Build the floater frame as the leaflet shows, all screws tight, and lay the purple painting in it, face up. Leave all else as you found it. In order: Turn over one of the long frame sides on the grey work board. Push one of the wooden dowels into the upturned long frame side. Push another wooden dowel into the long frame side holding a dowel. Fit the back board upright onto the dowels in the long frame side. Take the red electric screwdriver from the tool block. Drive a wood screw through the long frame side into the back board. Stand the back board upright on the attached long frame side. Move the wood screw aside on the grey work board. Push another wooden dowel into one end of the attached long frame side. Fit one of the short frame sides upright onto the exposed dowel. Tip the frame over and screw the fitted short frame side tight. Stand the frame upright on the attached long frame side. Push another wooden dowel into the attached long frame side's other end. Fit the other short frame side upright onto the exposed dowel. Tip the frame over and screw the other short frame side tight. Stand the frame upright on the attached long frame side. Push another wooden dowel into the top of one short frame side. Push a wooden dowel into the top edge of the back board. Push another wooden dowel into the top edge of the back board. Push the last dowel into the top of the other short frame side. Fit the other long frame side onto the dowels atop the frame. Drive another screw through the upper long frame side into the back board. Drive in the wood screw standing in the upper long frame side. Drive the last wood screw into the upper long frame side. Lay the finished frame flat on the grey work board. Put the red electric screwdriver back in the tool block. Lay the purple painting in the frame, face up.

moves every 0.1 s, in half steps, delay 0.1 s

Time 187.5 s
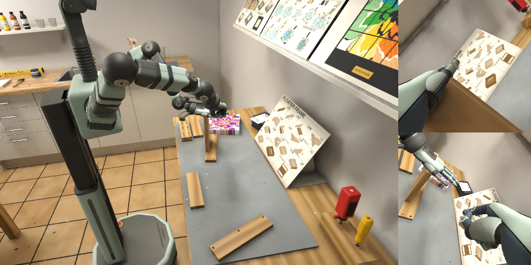C531 R509622473500600500560500580000t528565580i524589604m505534554r492532550e442545417 L508652523546588491412547510024t546412562i523380581m504371586r485378582e437567566

hold
Lt501501501
L496538505
Lt502501501
Lt503501501
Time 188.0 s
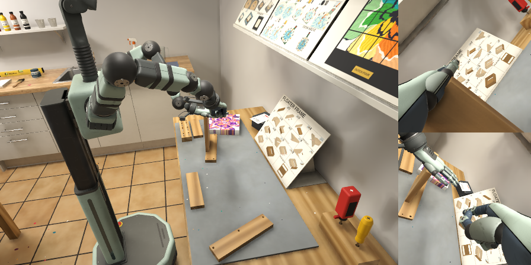C531 R509622473500600500560500580000t528565580i524589604m505534554r492532550e442545417 L508652523546588491412547510025t545412562i523380581m504371586r485378582e437567566

hold
Lt501501501
Lt500501501
hold
L496538505
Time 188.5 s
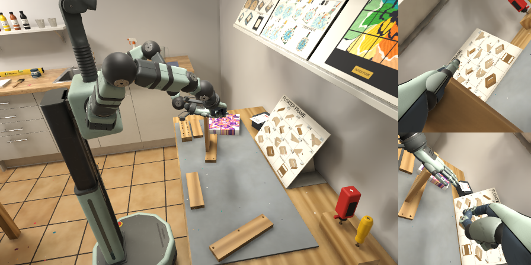C531 R509622473500600500560500580000t528565580i524589604m505534554r492532550e442545417 L508652523546588491412547510025t546413562i523380581m504371586r485378582e437567566

L496540505t501500501
L495542503
L496546505
L497548506t501501501
Lt501501501
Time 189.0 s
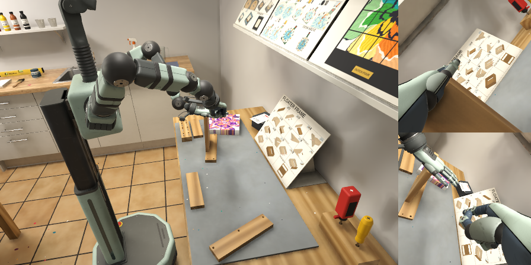C531 R509621473500600500560499580000t528565580i524589604m505534554r492532550e442545417 L508652523546588491412547510025t547413562i523380581m504371586r485378582e437567566

hold
L497548506
hold
hold
L497522506
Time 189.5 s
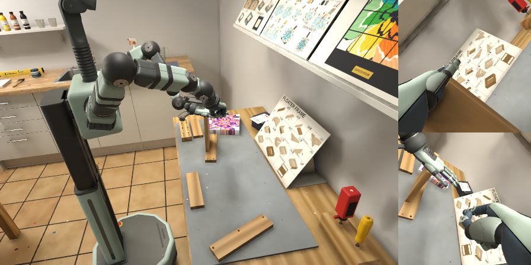C531 R509621473500600500560500580000t528565580i524589604m505534554r492532550e442545417 L508652523546588491412547510025t547413563i523380581m504371586r485378582e437567566

L497498511e497496506
L501486536
L502480567t499500500
L500482589
L497492592t499499499
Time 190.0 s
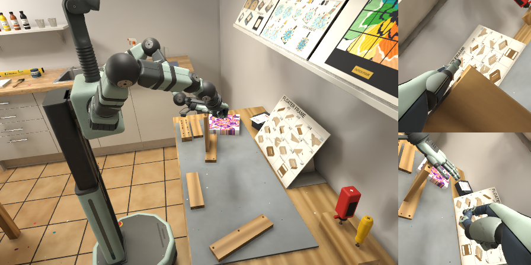C531 R511622473500600500560500580000t528565580i524589604m505534554r492532550e442545417 L509650532546589493412546511025t547413563i523380581m504371586r485378582e434564570

L500504575
L502514549
L503522523
L499522507
L496522500
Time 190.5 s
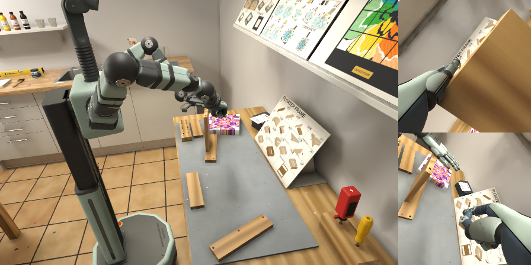C531 R510622473500600500560500580000t528565580i524589604m505534554r492532550e442544416 L510652546547588493413547511025t547413562i523380581m504371586r485378582e432564579

L496528500
L496534502
L496540502
L496540500t502501501
hold
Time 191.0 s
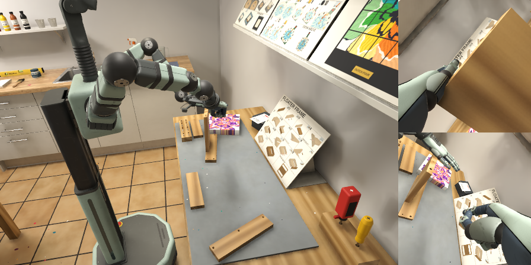C531 R509622473500600500560500580000t528565580i524589604m505534554r492532550e442545417 L510652546547588492413548510024t545412562i523380581m504371586r485378582e433565579

Lt502502501
Lt502502501
hold
Lt503501501
Lt503502501
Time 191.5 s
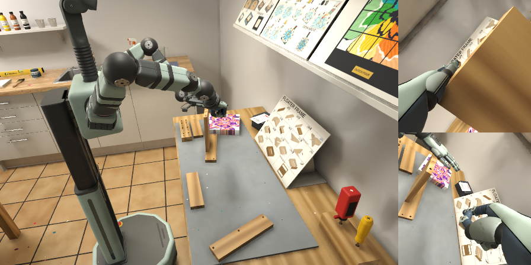C531 R510622473500600500560500580000t528565580i524589604m505534554r492532550e442545417 L510652547546588491412547510024t545412562i523380581m504371586r485378582e432565579

L494540497
L495544498
L494546497t501501501
L494548497t503501500
L491544496t504501500
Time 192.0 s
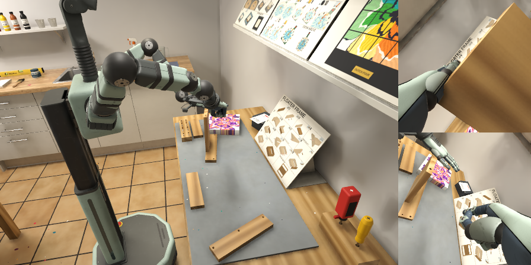C531 R510622473500600500560500580000t528565580i524589604m505534554r492532550e442545417 L511653547546588491412547510025t545413563i523380581m504371586r485378582e433566579

Lt503501500
hold
Lt502501501
hold
Lt503502501
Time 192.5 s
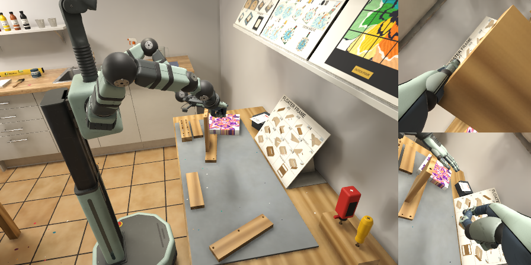C531 R509622473500600500560500580000t528565580i524589604m505534554r492532550e442545417 L510653546546588491412547510025t547413562i523380581m504371586r485378582e433566579

hold
hold
hold
L494518497t502501501
L493496492
